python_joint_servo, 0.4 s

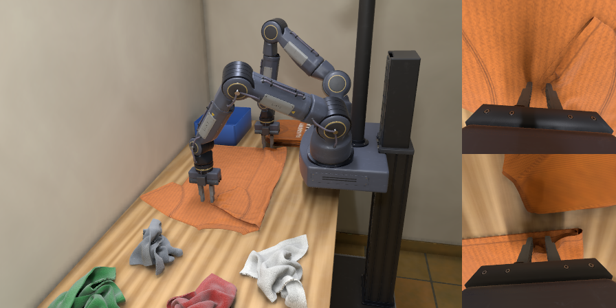R joints -5 50 -26 121 -3 9 82, 360 -262 20, -2 0 -100, -100 1 2, 25. L joints 14 56 6 92 -44 37 -64, 498 241 20, -2 0 -100, -100 1 2, 27. Torso joints 571. Base. Camera 26 1501 809, 26 -87 -41, -96 -26 -5
right.servo_j([-0.091, 0.876, -0.451, 2.105, -0.046, 0.158, 1.431])
right.gripper.move(0.025)
left.servo_j([0.237, 0.984, 0.109, 1.608, -0.768, 0.651, -1.115])
left.gripper.move(0.027)
torso.move(0.571)
base.move(0.000, 0.000, 0.000)

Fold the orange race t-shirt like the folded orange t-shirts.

right.servo_j([-0.082, 0.888, -0.433, 2.016, -0.035, 0.216, 1.427])
right.gripper.move(0.028)
left.servo_j([0.236, 1.025, 0.128, 1.499, -0.753, 0.701, -1.152])
